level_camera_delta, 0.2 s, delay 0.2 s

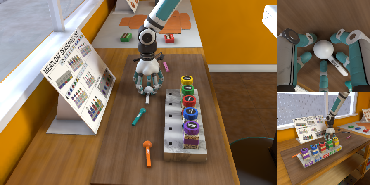R 15 636 1047, 0 100 0, -9 0 -100, 55, tips 0 -36 147, 33 -11 146, 21 29 146, -21 29 146, -34 -11 146. Base. Camera 660, -2 53 85, 100 4 0

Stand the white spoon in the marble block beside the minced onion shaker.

R501502500500499500493t500505500i496501500m498496500r503496500l504501500 B500500500
